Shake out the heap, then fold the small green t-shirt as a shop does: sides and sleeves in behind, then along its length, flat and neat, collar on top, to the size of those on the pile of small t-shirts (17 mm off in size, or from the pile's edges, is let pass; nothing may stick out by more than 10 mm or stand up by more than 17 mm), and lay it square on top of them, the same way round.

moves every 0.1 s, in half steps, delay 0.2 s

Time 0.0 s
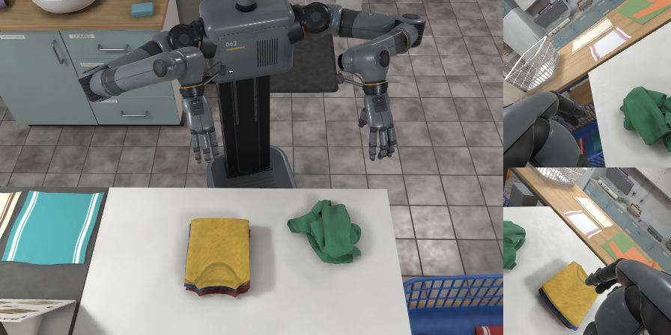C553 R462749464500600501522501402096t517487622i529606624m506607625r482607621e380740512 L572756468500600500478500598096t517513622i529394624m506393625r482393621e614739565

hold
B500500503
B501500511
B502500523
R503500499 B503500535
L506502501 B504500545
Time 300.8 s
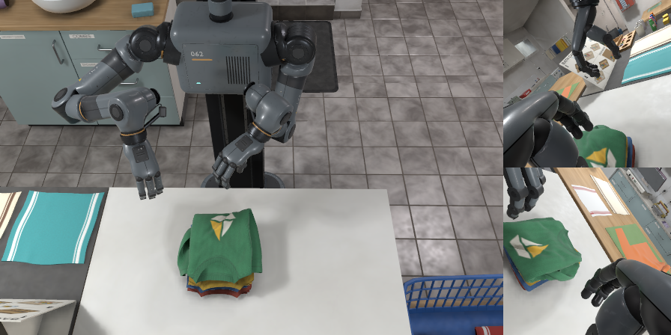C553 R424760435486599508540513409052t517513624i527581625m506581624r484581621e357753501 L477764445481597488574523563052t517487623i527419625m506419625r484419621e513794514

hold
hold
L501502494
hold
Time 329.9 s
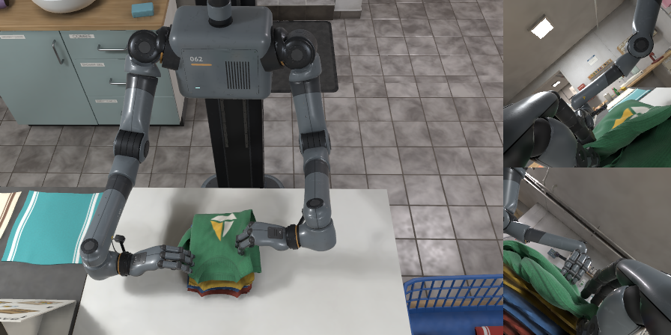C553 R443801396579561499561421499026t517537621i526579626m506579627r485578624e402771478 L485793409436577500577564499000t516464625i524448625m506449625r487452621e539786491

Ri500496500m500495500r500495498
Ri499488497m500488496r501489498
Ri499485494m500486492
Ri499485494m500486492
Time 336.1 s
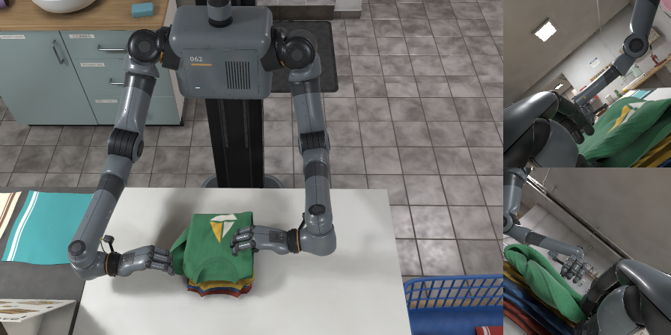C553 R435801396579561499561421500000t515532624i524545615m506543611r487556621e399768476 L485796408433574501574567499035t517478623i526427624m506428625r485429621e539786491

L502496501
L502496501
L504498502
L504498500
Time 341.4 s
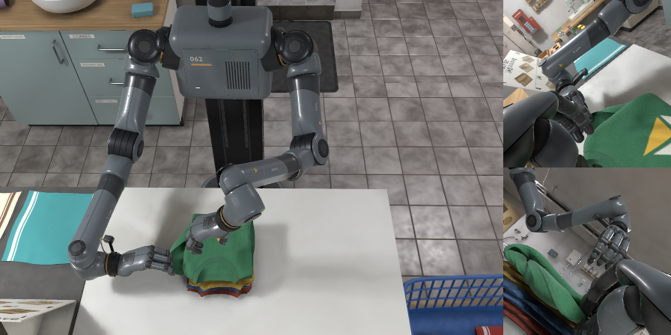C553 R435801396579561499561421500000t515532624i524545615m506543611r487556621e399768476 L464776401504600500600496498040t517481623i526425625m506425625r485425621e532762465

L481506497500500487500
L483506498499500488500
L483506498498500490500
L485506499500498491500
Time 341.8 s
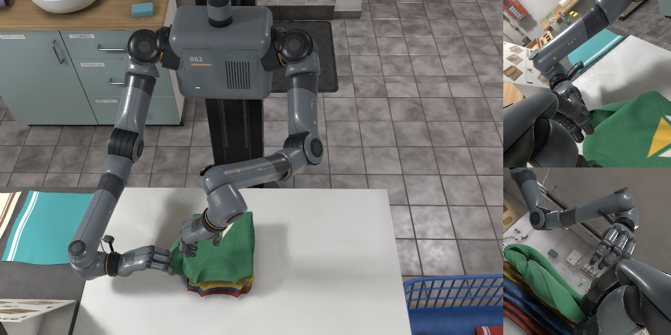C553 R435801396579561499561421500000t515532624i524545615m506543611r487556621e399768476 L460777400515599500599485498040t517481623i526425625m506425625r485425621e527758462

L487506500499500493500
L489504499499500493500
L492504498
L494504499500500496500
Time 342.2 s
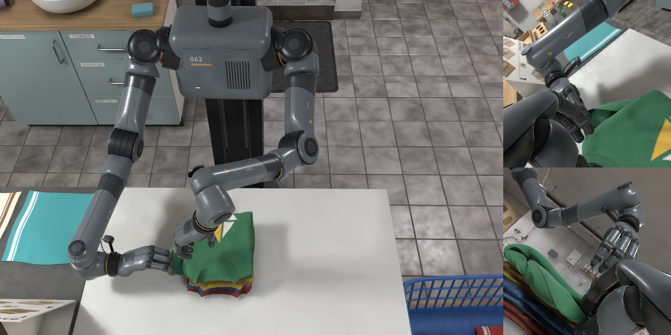C553 R435801396579561499561421500000t515532624i524545615m506543611r487556621e399768476 L457779400521598500598479499040t517481623i526425625m506425625r485425621e524756461

L496502500
hold
hold
hold
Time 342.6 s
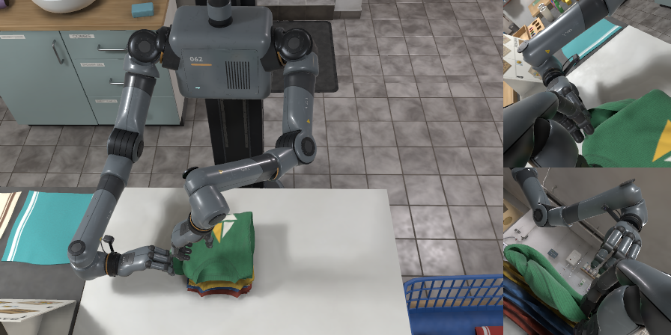C553 R435801396579561499561421500000t515532624i524545615m506543611r487556621e399768476 L456779400524597500597476499040t517481623i526425625m506425625r485425621e522755460

Rt502495499i502524510m500523513r499509500
Rt502488498i503535510m500535514r499515500
Rt502482498i504543508m500536513r499513500
Rt500488500i502517501m500517503r499511500
Rt500495500i500499499m500502499r499507500
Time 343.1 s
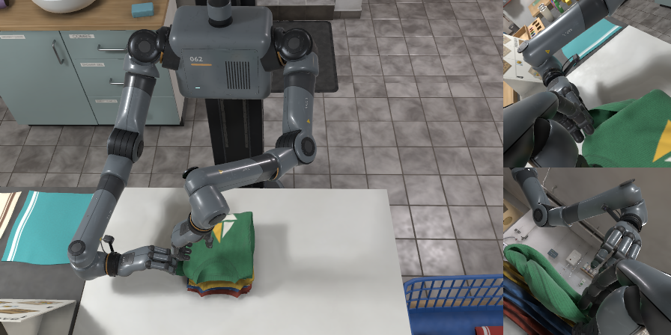C553 R435801396579561499561421500027t517526623i526570625m506568624r486566621e399768476 L456779400524597500597476499040t517481623i526425625m506425625r485425621e522755460

Rt499501501i499491499m500496499
Ri499494500
hold
R500502500
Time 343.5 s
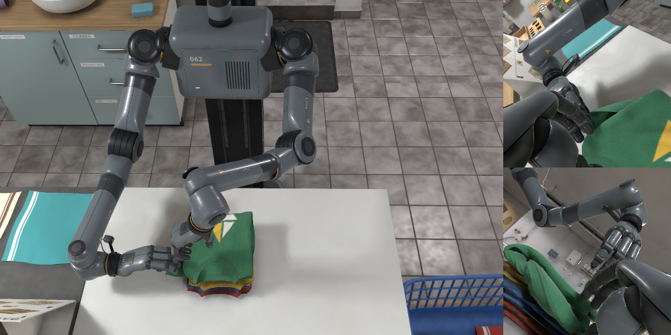C553 R435801396579561499561421500042t517518623i526577625m506576625r485575621e399768476 L456779400524597500597476499040t517481623i526425625m506425625r485425621e522755460

R500504500i500499500
R497506501
R495506502
R490506502
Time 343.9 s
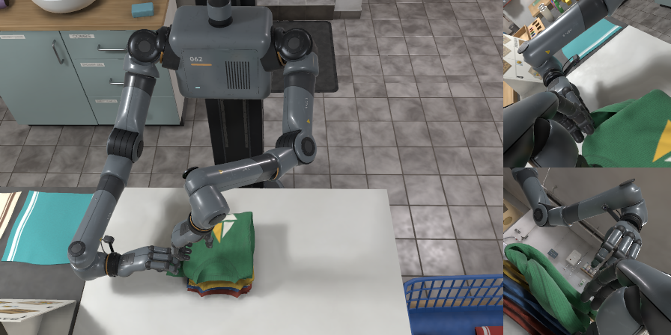C553 R435802396579561499561421500040t517519624i526575625m506575625r485575621e399767476 L456779400524597500597476499040t517481623i526425625m506425625r485425621e522755460

R487506500
R482506500 L497500501
R478504499501500503500 L494502499499500497500
R474504502502500505500 L489504499498500495500e497486494
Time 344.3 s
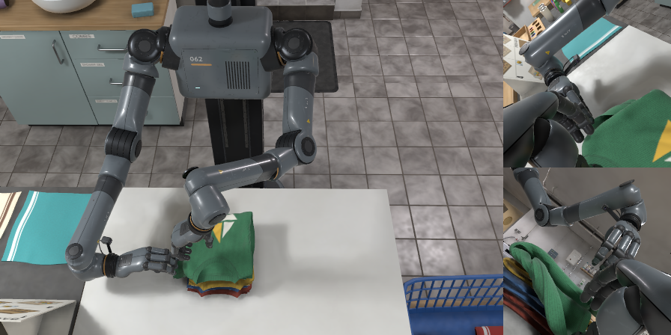C553 R433803396579561499561421500040t517519624i526575625m506575625r485575621e398766474 L456779400524597500597476499040t517481623i526425625m506425625r485425621e522755460

R472502501500500504500 L485504499499500493500e496480491
R468500501500500504500 L482506500499500493500e491478491
R466500500500500504500 L479510500500500491500e486478492
R468498501500500504500 L479512498500500491500e481478492
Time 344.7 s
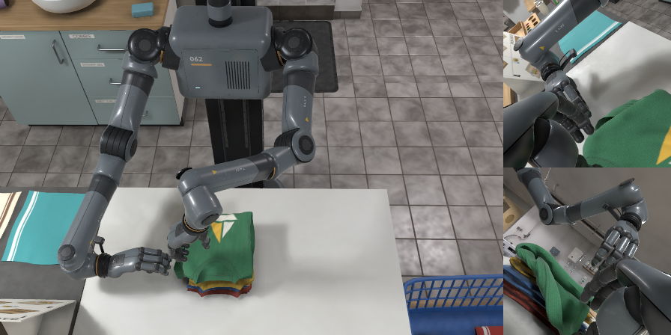C553 R427804397577564499564423499040t517519624i526575625m506575625r485575621e396762472 L454780400528596499596472499040t517481623i526425625m506425625r485425621e521752459

R468498501501500507500e491464484 L480516499500500491500e480480494
R471496503e492456480 L484516500500500491500e482482495
R477492501500500504500e494474490 L487516500498500490500e481482497
R481498501502500505500 L489518499498500490500e481484497
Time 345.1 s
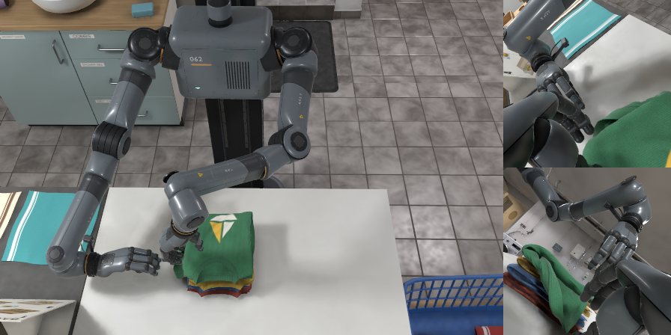C553 R420804397575567499567425499040t517519624i526575625m506575625r485575621e393754469 L449783399535594500594465499040t517481623i526425625m506425625r485425621e517747457

R484496500500500504500e494494499 L492518498500500491500e483484498
R486498501500500504500 L494520499499500493500e485488499
R491496500500500504500e498482492 L494522499499500493500
R497498501500500504500e500480487 L496526500498500495500
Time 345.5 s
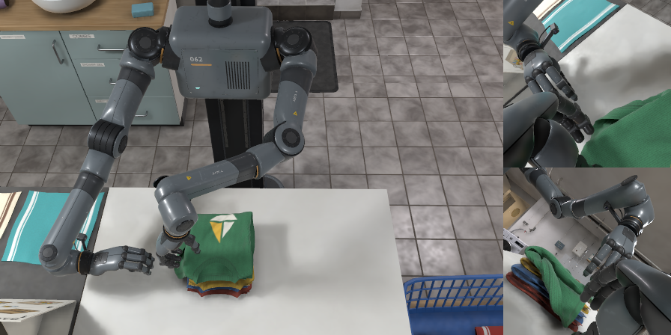C553 R416803397573569499569427499040t517519624i526575625m506575625r485575621e392751468 L447787399542591500591458499040t517481623i526425625m506425625r485425621e513744456

Re502490492 L498528499498500495500
Re501500498 L498528499500500496500
R500500500e497502496 L497524501500500496500
Re499502497 L498522499
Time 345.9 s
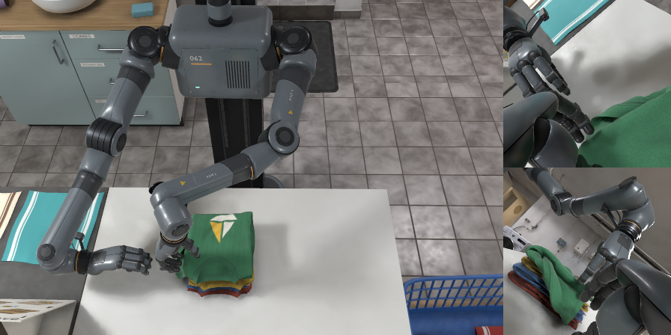C553 R415803397571570499570429499040t517519624i526575625m506575625r485575621e392748467 L447793399546589499589454499040t517481623i526425625m506425625r485425621e510743457

R500500500e497502496 L500518500499500497500
Re499500497 L500510500
hold
hold
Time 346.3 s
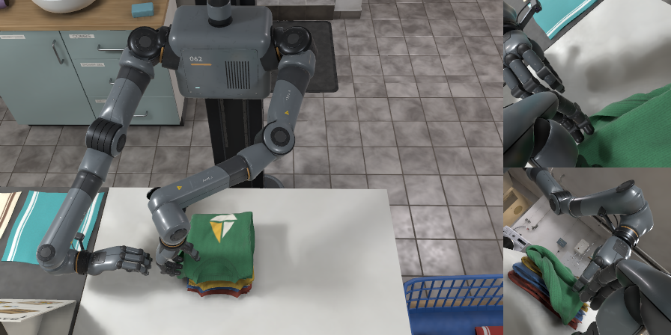C553 R414803397571571499571429499040t517519624i526575625m506575625r485575621e392748467 L446797399549587499587451499040t517481623i526425625m506425625r485425621e507744458

hold
L503502499
L506502501
L511502501
L512500499
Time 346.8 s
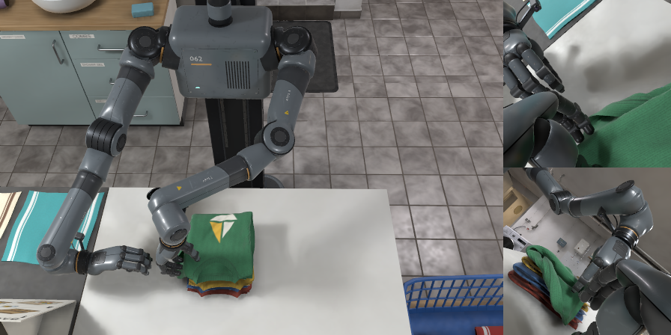C553 R415803397571571499571429499040t517519624i526575625m506575625r485575621e392748467 L447798399548587499587452499040t517481623i526425625m506425625r485425621e507744458

L513500500
L513500500
L512500499
L512498499
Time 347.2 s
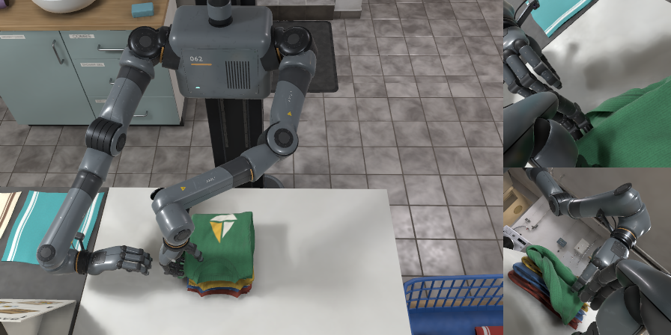C553 R415803397571571499571429499040t517519624i526575625m506575625r485575621e392748466 L449798399548588499587452499040t517481623i526425625m506425625r485425621e510745458

L511498501
L509500500
hold
L502500501
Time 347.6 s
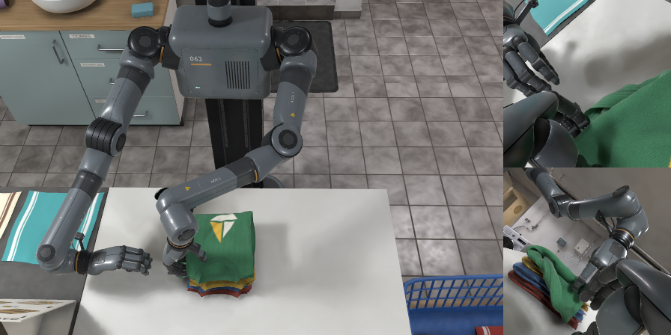C553 R415803397571571499571429499040t517519624i526575625m506575625r485575621e392748466 L451798399548588499588452499040t517481623i526425625m506425625r485425621e512746457

Lm500501499
hold
Lt500497500i500503500m500503500r500502500
Lt500495500i500505500m500504500r500505500
Lm500504500
Lt500496500i500505500m500505500r500505500
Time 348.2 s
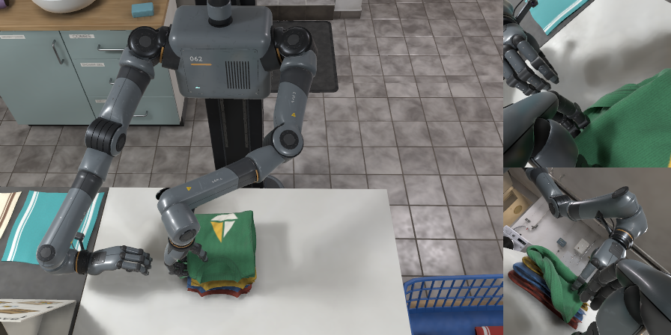C553 R415803397571571499571429499040t517519624i526575625m506575625r485575621e392748466 L452798399548588499588452499038t517480623i526426625m506426624r485426621e513746457

Lt500497500i500505500m500505500r500505500
L500500500t500497500i500505500
Lt500496500i500505500m500505500r500504500
Lt500496500i499505500m500505500r500505500
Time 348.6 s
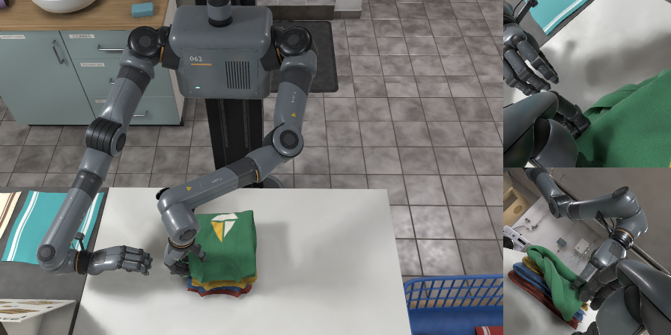C553 R415803397571571499571429499040t517519624i526575625m506575625r485575621e392748466 L452798399548588499588452499027t517475623i525432625m506432624r486432621e513746457

Lt500496500i499505500m500505500
Lt500496500i499506500m500505500r500505500
Lt500496500i499506500m500505500r500505500
Lt500496500i499506500m500505500
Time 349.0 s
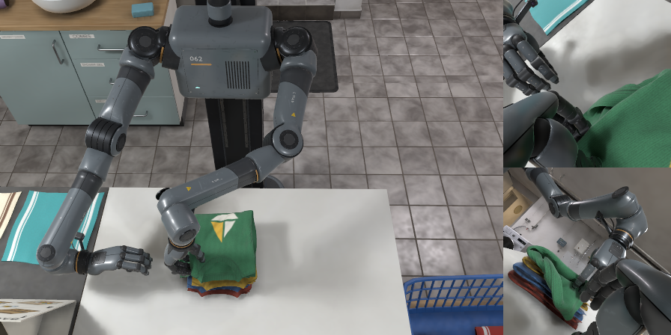C553 R415803397571571499571429499040t517519624i526575625m506575625r485575621e392748466 L452798399548587499587452499017t517471623i525438625m506438624r486438621e513746457

Lt500496500i499506500m500505500r500505500
Lt500495500i499506500m500505500r500505500
Lt500495500i499507499m500505500r500505500
Lt500494500i499508499m500506500r500505500
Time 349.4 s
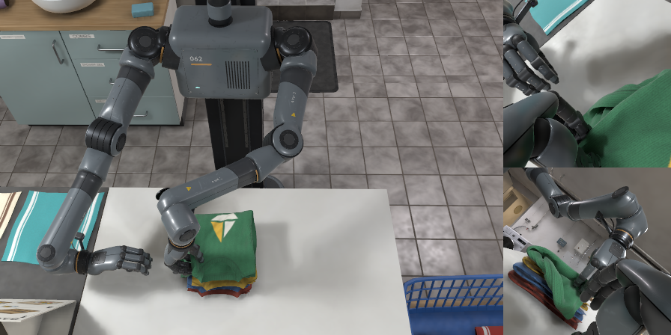C553 R415803397571571499571429499040t517519624i526575625m506575625r485575621e392748466 L452798399548588499588452499008t517467624i524444625m506443625r487443621e513746457

Lt500494500m500506500r500505500
Lt500492499m500506499r500505500
Lt502482494i499511496m500506497r500504500
Lt504467486i498519491m500510494
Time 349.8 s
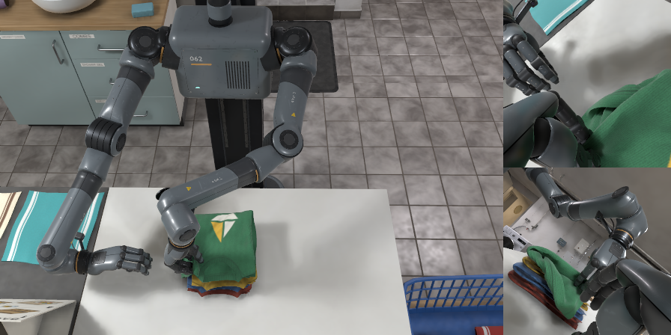C553 R415803397571571499571429499040t517519624i526575625m506575625r485575621e392748466 L452798399548588499588452499002t516466625i524449625m506448626r487449621e513746457

Lt506457477i498525487m500513492
hold
L499502502
L497502501
hold
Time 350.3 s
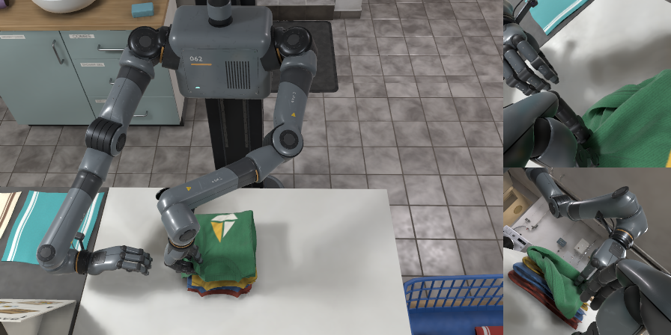C553 R415803397571571499571429499040t517519624i526575625m506575625r485575621e392748466 L452798399548588499587452499000t516464624i524449625m506448625r487452621e513746457

Lt507459479
L498500499
hold
L497500501
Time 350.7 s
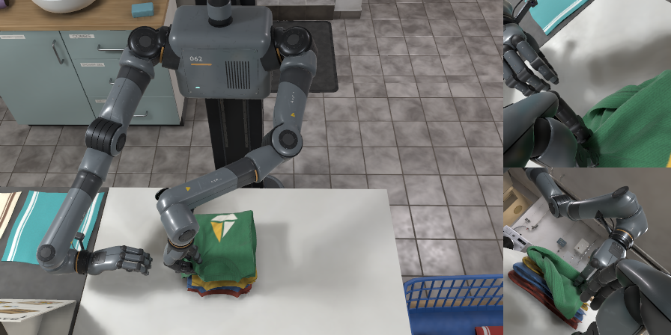C553 R415803397571571499571429499040t517519624i526575625m506575625r485575621e392748466 L451798399548587499587452499000t516463624i524449625m506448626r487452621e512746458

hold
Li498526487
L500502500
L498502499
hold
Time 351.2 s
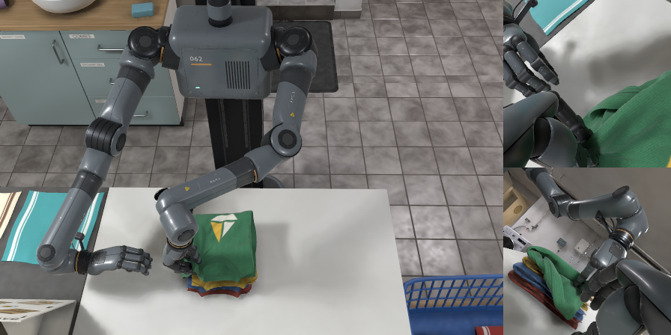C553 R415803397571571499571429499040t517519624i526575625m506575625r485575621e392748466 L451798399548587499587452499000t516463624i524448625m506448626r487452621e512746458

hold
hold
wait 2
L501496503498500504500
L501490503494500506500
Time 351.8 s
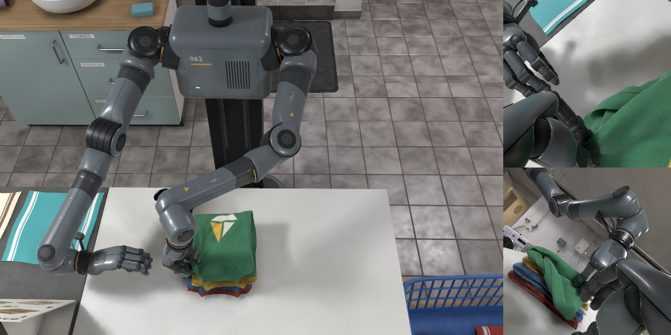C553 R415803397571571499571429499040t517519624i526575625m506575625r485575621e392748466 L451799399548587499587452499000t516464624i524449625m506448626r487452621e511746458

L504486502491500509500
L504484505490500510500
L506480506488500514500
L506476506487500516500
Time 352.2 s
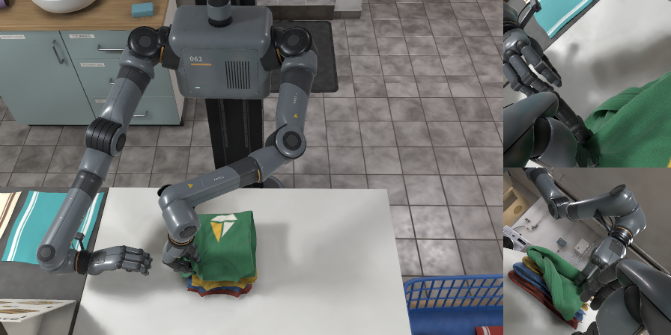C553 R415803397571571499571429499040t517519624i526575625m506575625r485575621e392748466 L450797399545589495589455501000t516464624i524449625m506448626r487452621e516748458

L508474506484500517500
L510474510483500518500
L512474511482500520500
L514476512482500520500
